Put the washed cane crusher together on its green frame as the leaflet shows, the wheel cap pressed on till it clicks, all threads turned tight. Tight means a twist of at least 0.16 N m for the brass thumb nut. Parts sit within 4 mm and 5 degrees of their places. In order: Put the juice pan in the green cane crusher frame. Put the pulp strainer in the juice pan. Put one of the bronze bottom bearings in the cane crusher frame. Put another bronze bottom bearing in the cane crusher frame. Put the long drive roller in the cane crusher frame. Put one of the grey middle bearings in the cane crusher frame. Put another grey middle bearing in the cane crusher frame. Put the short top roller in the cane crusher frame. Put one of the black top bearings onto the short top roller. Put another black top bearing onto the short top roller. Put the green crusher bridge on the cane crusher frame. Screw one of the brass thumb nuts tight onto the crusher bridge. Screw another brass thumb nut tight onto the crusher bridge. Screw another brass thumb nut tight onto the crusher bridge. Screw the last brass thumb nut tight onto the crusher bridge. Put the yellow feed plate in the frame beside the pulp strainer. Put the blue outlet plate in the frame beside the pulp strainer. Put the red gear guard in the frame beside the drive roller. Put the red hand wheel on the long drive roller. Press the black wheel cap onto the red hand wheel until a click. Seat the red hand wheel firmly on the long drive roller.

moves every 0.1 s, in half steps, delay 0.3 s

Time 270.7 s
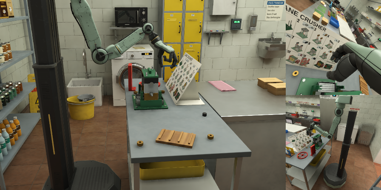C519 R541596665500600499595500468048t519523649i531590650m508590650r487548580e435572650

R470588552502528500500
R466588544500526500500
R467580534500522500500
R474570527500516500500
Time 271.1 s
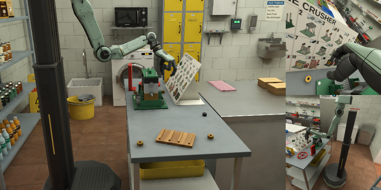C519 R541612678500600500586500448048t519523649i531590650m508590650r487548580e436571654

R482556516502508500500
R489542508502504500500
R493530503
R498518502
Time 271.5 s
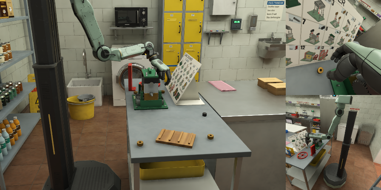C519 R533631687500600500576500434048t519523649i531590650m508590650r487548580e434571658

hold
R500502500
hold
hold
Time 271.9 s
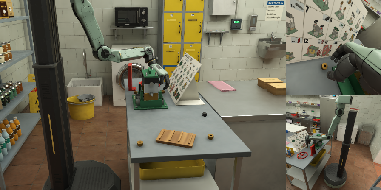C519 R532637688500600500575500434048t519523649i531590650m508590650r487548580e434571658

R500500500
hold
hold
R502500500
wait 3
R507510511t500505500i500496500m500496500
